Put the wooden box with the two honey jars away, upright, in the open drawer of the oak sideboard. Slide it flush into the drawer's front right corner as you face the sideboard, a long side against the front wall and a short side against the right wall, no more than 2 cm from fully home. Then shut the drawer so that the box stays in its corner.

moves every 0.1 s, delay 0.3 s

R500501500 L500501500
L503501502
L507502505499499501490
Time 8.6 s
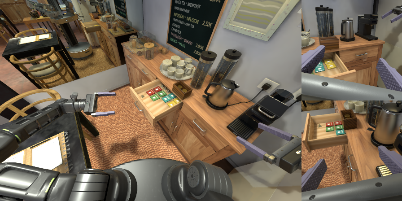C550 R607613296471550582589482542110e558571192 L450624345599507513511521403110e377592257

L514504510497498503500
L522505516496497505479
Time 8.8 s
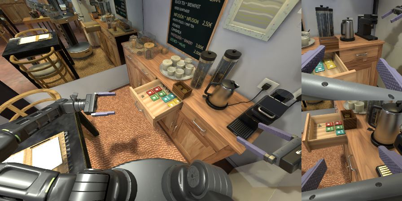C550 R607613296472550582589482542110e558571192 L450624345599507513511521403110e377592257

L531506522494496507500
L538507527493495509486
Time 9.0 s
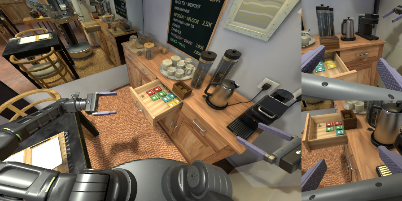C550 R607613296472550582589482542110e558571192 L452624347599508514512520403106e377591258

L541508529493494509500
L542508530493493510487e517483526
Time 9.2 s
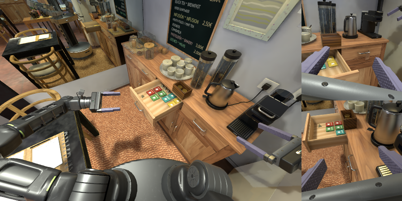C550 R607613296472550582589482542110e558571192 L458625351598513515513517402089e379589261

L542507530493493510500
L542506530493493510487
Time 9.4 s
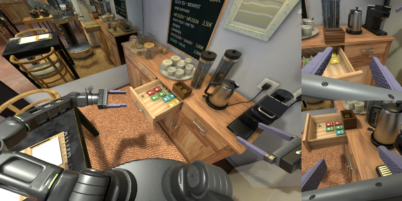C550 R607613296472550582589482542110e558571192 L467626357596520518515513402078e381586266

L542506530494492510500
L542505529494492510487
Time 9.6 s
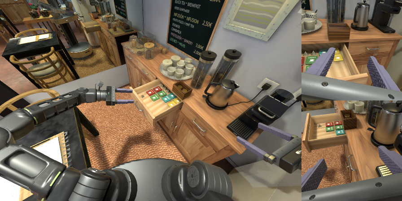C550 R607613296472550582589482542110e558571192 L476628363594528521519509402067e385583272

L542505529494492510500
L542504529495492509490
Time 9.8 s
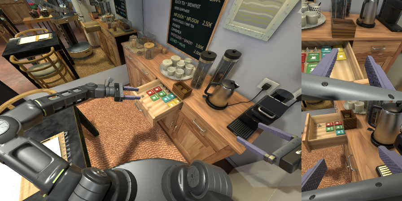C550 R607613296472550582589482542110e558571192 L485629370590536523523505403057e390579279

L542503529495492509500
L542502529495492510497
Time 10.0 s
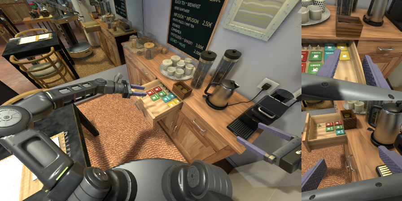C550 R607613296472550582589482542110e558571192 L495630376586544526528502404046e397575286

L543501528495492510500
L543501527496492509500
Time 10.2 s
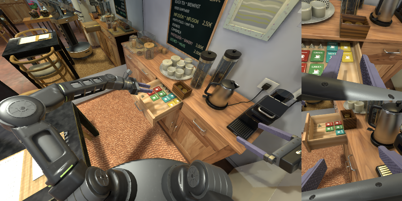C550 R606613296472550582589482542110e558571192 L504631382582550529533501406038e405572292

L543501527496492508500
L542499526496492508500e557501516
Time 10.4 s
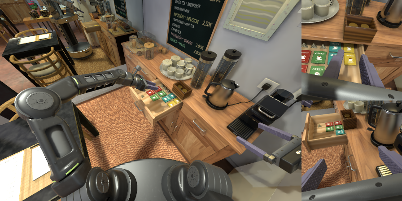C550 R606613296472550582589482542110e557571192 L513631389576557531538499408035e416569298

L542501525497492508500e557507515
L541505524498493507500
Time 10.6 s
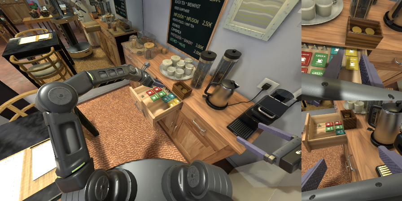C550 R606613296472550582589482542110e557571192 L523631394571563533543499410035e428567303

L537511521498495505500
L529516518499497503500
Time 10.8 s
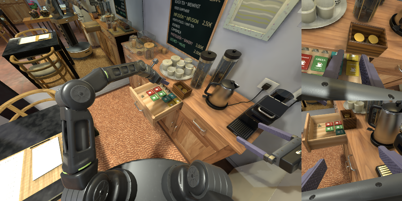C550 R606613296472550582589482542110e557571192 L532631400565568534548498412035e440568307

L519517513500498502500
L510513507
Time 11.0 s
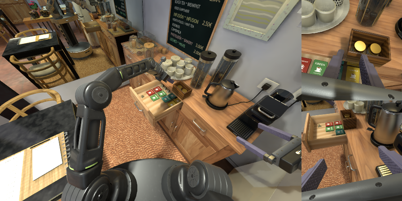C550 R606613296472550582589482542110e557571192 L542633405560572535552499414035e452571310

L505507503
hold
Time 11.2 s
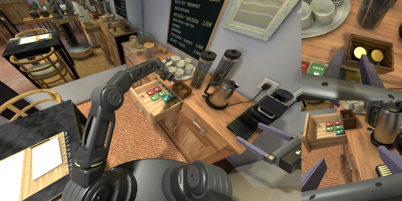C550 R606613296472550582589482542110e557571191 L547636409558573536553499415035e461577313

hold
hold
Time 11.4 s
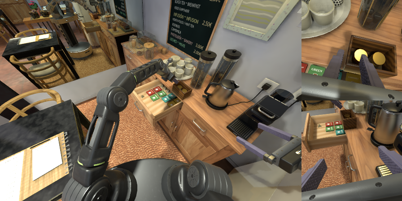C550 R606613296472550582589482542110e557571191 L549638410557573536553500415035e465580314

hold
hold
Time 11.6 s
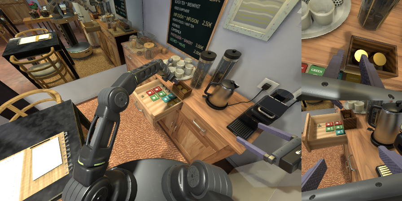C550 R606613296471550582589482542110e557571191 L550639410557573536554500416035e465581314

L498501499
hold
L498500499
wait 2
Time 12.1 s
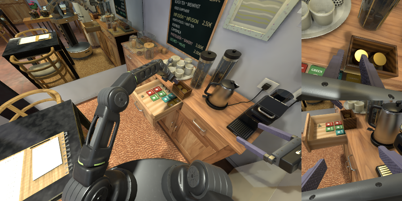C550 R606613296471550582589482542110e557571192 L549639410557573536554500416035e465581314

L501503501500500500497
L504507503500500500493
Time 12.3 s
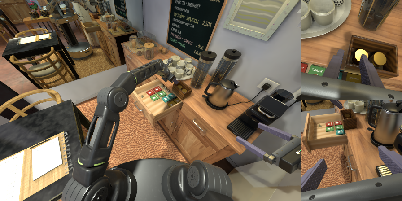C550 R606613296471550582589482542110e557571192 L549639410557573536554500416035e465581314

L508511505
L511514507500500500490
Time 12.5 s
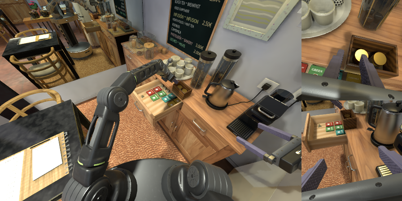C550 R606613296471550582589482542110e557571192 L549639410557573536554500416035e465581314

L512515507
L511514507
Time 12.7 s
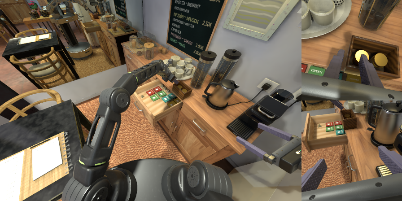C550 R606613296471550582589482542110e557571192 L551641411557573536554500416029e466582315

L508511506
L505508504
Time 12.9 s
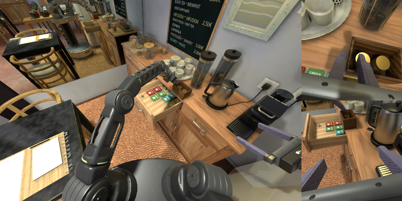C550 R606613296471550582589482542110e557571191 L553644413557574536554500416023e469587316

L502504501
hold
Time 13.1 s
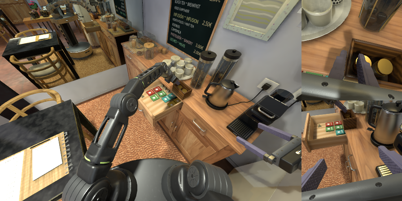C550 R606613296471550582589482542110e557571191 L556647415557574536553500415023e473592317

hold
L499500499501500500477
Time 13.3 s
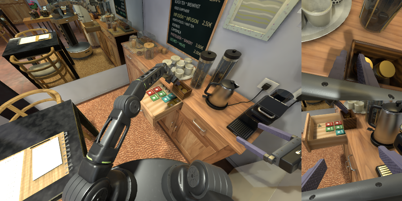C550 R606613296471550582589482542110e557571191 L557648415557574536554500416023e475596317

hold
L499500499
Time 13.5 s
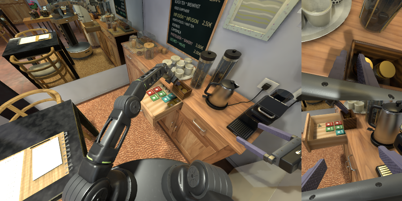C550 R606613296471550582589482542110e557571191 L557648415557574536554500416023e476597317

hold
hold
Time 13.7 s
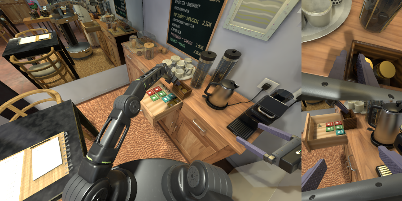C550 R606613296471550582589482542110e557571191 L557648415557573537554500416023e475596317

hold
hold
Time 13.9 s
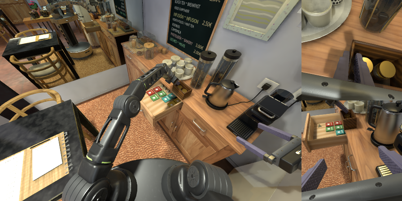C550 R606613296471550582589482542110e557571191 L557648416557573537554501416008e475596317

L499496498
L498491498
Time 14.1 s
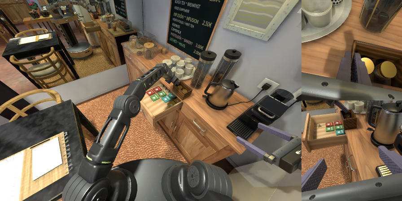C550 R606613296471550582589482542110e557571191 L557648416557573537554500416007e475596317

L496481497
L495474497
L495477496499500498500
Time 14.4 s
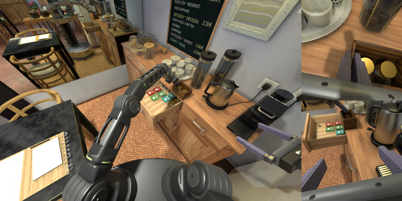C550 R606613296471550582589482542110e557571191 L557648415557573537554501416006e475595317

L497485497
L498493498
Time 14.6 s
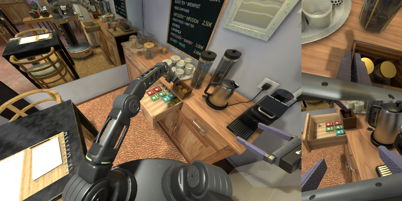C550 R606613296471550582589482542110e557571191 L556645415557574537553501415006e475593316

hold
hold
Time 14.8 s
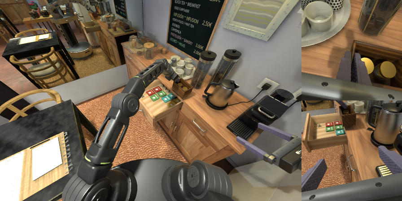C550 R606613296471550582589482542110e557571191 L556640415557573537553501415006e474591316

L498499498499500499500
hold
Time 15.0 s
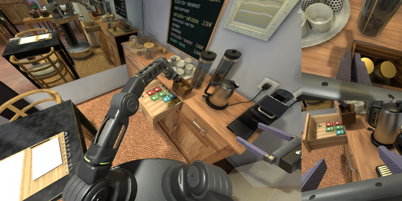C550 R606613296471550582589482542110e557571191 L555638414557573537553501415006e474591316

hold
hold
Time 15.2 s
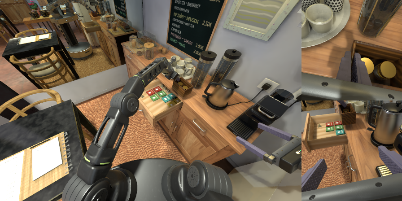C550 R606613296471550582589482542110e557571191 L555638414557573537553501415006e474591316

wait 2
L500498498
hold
L499499497
hold
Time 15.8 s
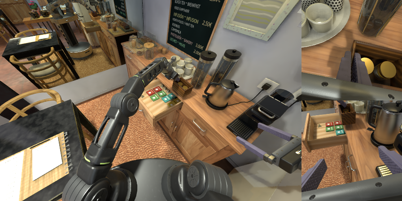C550 R606613296471550582589482542110e557571191 L555638414557573536553500415006e474591316

hold
L494498497
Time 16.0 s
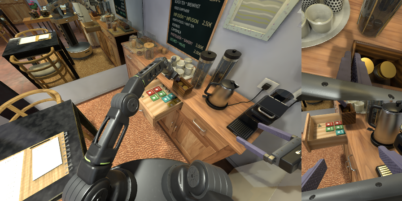C550 R606613296471550582589482542110e557571191 L556638414557573536553500415006e474591316

L489499495
L479499492
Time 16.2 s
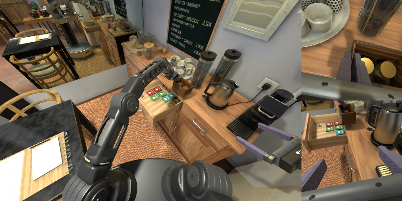C550 R606613296471550582589482542110e557571191 L555638414557573536553500415006e474590316

L470499488499500499500
L460498484
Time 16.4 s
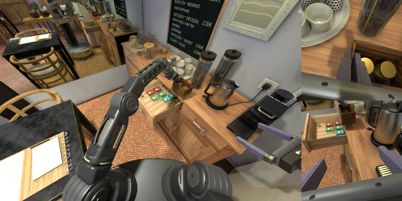C550 R606613296471550582589482542110e557571191 L555638414557573537553500415006e473589316

L455500481
L452504481
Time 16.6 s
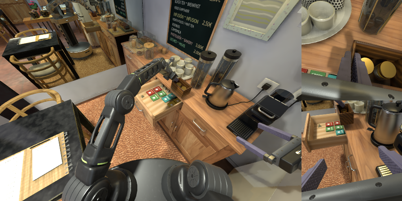C550 R606613296471550582589482542110e557571191 L551638413557573537554500416006e468584315

L453509481e459482487
L456516481e462489488
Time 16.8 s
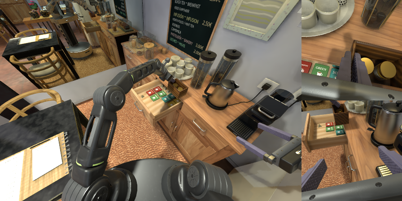C550 R606613296471550582589482542110e557571191 L543638410557573537554500416006e460577313

L458523482e465494490
L461529483e468498492
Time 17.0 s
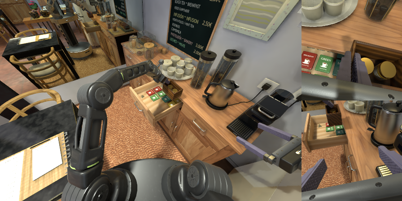C550 R606613296471550582589482542110e557571191 L532639406557573537554500416006e451571310

L464532483e470502495
L469537484498500499500e473507498
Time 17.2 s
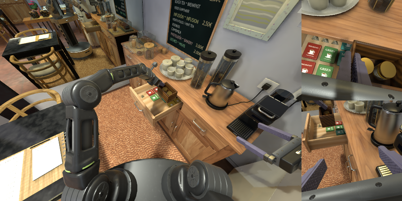C550 R606613296471550582589482542110e558571191 L523642402557573537554500416006e442568307

R500501499 L474540487e477512502
L483544490e483518507
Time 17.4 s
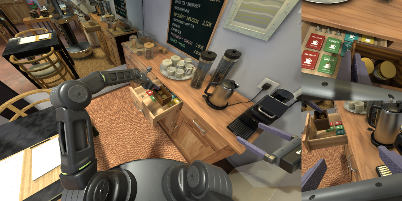C550 R606613296471550582589482542110e558571192 L514648399557573537554501416006e435568306

L492543493e489521510
L497537495e493519510
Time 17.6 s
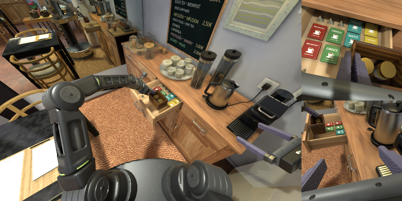C550 R606613296471550582589482542110e558571192 L507657396557573537554500416006e429570306

L499528496e495515508
L499519497e497510505
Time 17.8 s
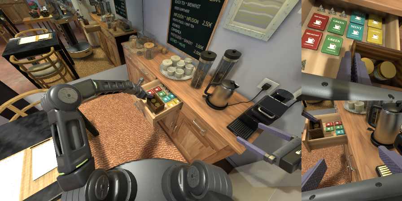C550 R607613296471550582589482542110e558571192 L503666394557573537554500416006e426574307

L499511499e498506502
L499505499e499502500
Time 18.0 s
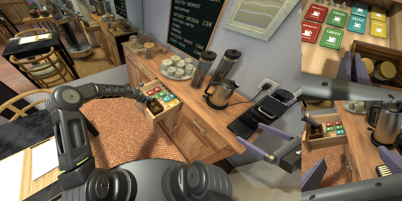C550 R607613296471550582589482542110e558571191 L502675393557573537554500416006e424579310

Le499499499
hold
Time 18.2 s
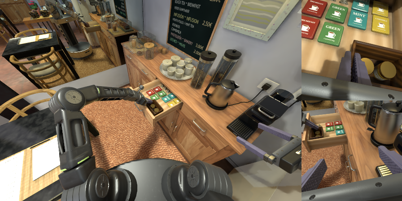C550 R607613296471550582589482542110e558571191 L502680392557573536554500416006e424581311

hold
hold
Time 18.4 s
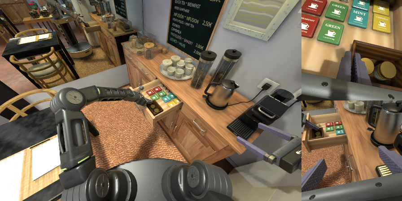C550 R607613296471550582589482542110e558571192 L502681392558573536554499416006e424582312

L500500497
L501500495
L500499495
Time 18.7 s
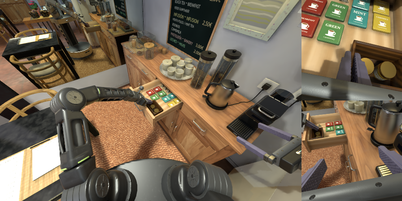C550 R607613296471550582589482542110e558571192 L502681392558573536554499416006e424582312

L498499495
L497499496
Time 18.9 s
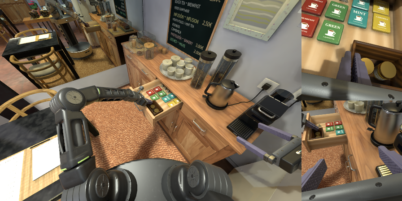C550 R607613296471550582589482542110e558571192 L502681392558573536554499416006e423582312

L498499495
L498500495
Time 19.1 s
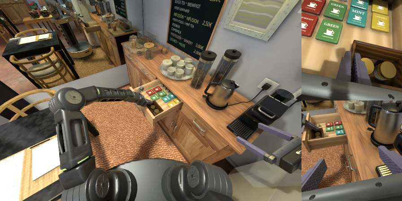C550 R607613296471550582589482542110e558571192 L502681391558573536554499416006e423582311

L498500495
L497499496
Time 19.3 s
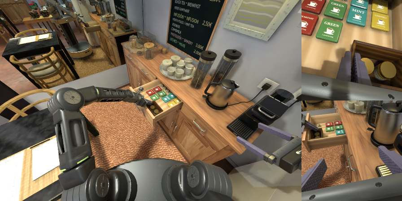C550 R607613296471550582589482542110e558571191 L502681390558573536554499416006e423581311

L497499496
L499500494
